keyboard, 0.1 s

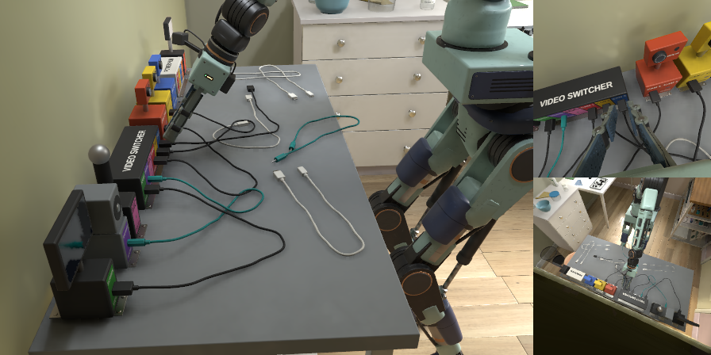R -202 445 947, -57 82 -2, -3 0 100, 24. Base. Camera 1313, -1 51 86, 100 2 0

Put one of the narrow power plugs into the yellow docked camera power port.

> d9 r12 w1 e2
